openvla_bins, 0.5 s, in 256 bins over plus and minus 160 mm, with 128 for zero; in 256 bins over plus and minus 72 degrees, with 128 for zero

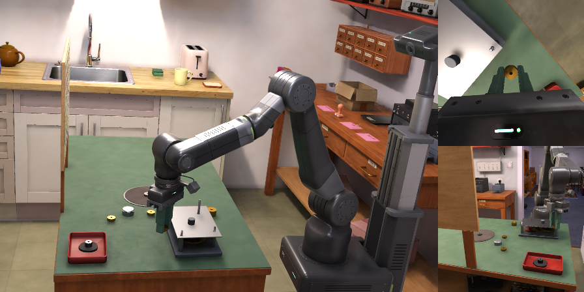R -152 220 1520, -10 94 32, -47 24 -85, 24. Base. Camera 798, 10 -94 -32

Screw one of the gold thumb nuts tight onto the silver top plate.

164 117 130 135 61 105 22 128 128 128
